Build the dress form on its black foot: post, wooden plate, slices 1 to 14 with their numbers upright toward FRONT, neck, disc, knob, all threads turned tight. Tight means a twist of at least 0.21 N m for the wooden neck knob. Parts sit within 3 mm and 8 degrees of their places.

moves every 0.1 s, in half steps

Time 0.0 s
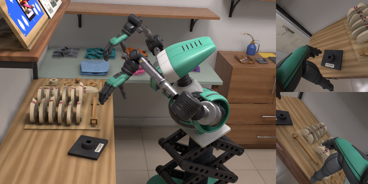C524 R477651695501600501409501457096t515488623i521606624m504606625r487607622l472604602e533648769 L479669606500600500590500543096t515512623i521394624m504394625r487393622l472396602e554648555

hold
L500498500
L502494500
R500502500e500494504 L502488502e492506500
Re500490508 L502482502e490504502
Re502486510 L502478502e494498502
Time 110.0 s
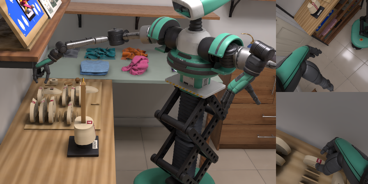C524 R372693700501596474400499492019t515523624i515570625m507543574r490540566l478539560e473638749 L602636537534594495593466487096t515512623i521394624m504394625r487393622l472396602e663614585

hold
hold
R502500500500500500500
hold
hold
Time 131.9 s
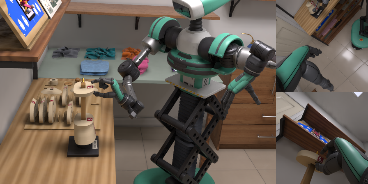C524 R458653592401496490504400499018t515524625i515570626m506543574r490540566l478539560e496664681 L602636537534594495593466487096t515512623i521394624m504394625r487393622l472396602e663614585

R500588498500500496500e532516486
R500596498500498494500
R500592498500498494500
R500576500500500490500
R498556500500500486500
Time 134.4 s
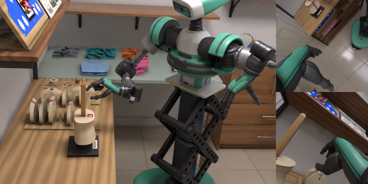C524 R450672624413547486452412501018t515524625i515570626m506543574r490541566l478539560e491675713 L602636537534594495593466487096t515512623i521394624m504394625r487393622l472396602e663614585

R419494563497498462500e467476572
R417498559497496462500e471472566
R411504553497496460500e477470562
R409508547497496460500e479468554
R407514541497496460500e481468544
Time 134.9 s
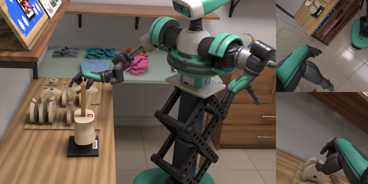C524 R429674637434573483426433501018t515524625i515570626m506543574r490541566l478539560e484668729 L602636537534594495593466487096t515512623i521394624m504394625r487393622l472396602e663614585

R404520537497494460500e480470536
R398526531497494460500e482470524
R396530527497494460500e482472512
R394532525497494462500e482472498
R394536525497494462500
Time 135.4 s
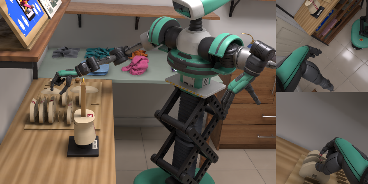C524 R404682645463590479408462498018t515524625i515570626m506543574r490541566l478539560e479661734 L602636537534594495593466487096t515512623i521394624m504394625r487393622l472396602e663614585

R394536523495494460500
R394538521495494460500
R398536521498494464500
R406534519500494466500
R424528515500494472500
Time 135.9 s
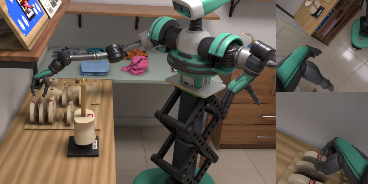C524 R380690650495597475400493494018t515524625i515570626m506543574r490541566l478539560e473653721 L602636537534594495593466487096t515512623i521394624m504394625r487393622l472396602e663614585

R444522511498496480500
R470514506500498490500
hold
R500502500502500500500
hold
hold
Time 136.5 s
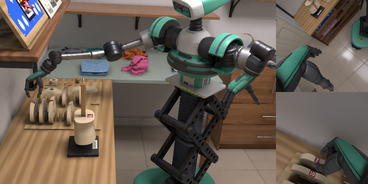C524 R375693652502597474400500492018t515524625i515570626m506543574r490541566l478539560e471647711 L602636537534594495593466487096t515512623i521394624m504394625r487393622l472396602e663614585

R500522498
R500544498
R500556500
R498548500
R500530500
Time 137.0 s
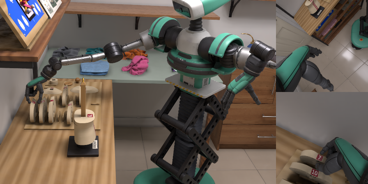C524 R375702651502597474400500492018t515524625i515570626m506543574r490541566l478539560e472648708 L602636537534594495593466487096t515512623i521394624m504394625r487393622l472396602e663614585

hold
hold
Rt500503500i500495500
Rt500505500i500493500
Rt500505500i500493500
